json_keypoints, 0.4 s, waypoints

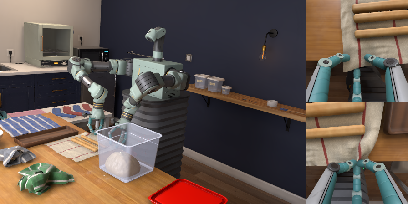R 407 -84 920, 7 0 -100, -50 -87 -3, 1, tips 0 -9 146, 7 5 145, -6 3 144. L 400 102 909, 42 1 -91, 46 -86 21, 40, tips 0 29 146, 24 -14 145, -24 -14 145. Base. Camera 1419 1318 1579, -70 -67 -25, -70 71 9
{"right": {"points": [399.3, -83.4, 1039.3, 412.6, -74.7, 919.9, 402.3, -92.7, 919.3], "thumb": [0.0, -9.3, 145.5], "index": [7.4, 4.7, 144.9], "middle": [-6.1, 3.3, 143.9]}, "left": {"points": [350.1, 101.0, 1018.0, 414.2, 75.6, 915.2, 386.4, 127.9, 902.8], "thumb": [0.0, 29.2, 145.6], "index": [24.2, -13.8, 145.3], "middle": [-23.8, -13.9, 145.5]}, "base": [0.0, 0.0, 0.000]}

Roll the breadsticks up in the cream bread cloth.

{"right": {"points": [399.2, -83.4, 1039.4, 412.3, -75.0, 920.0, 402.4, -92.4, 919.3], "thumb": [0.0, -6.6, 144.3], "index": [4.9, 2.6, 143.5], "middle": [-4.8, 2.6, 143.0]}, "left": {"points": [352.4, 101.8, 1019.4, 415.0, 79.3, 916.0, 390.2, 126.1, 904.9], "thumb": [0.0, 26.0, 146.7], "index": [21.5, -13.0, 146.7], "middle": [-21.1, -11.9, 146.9]}}
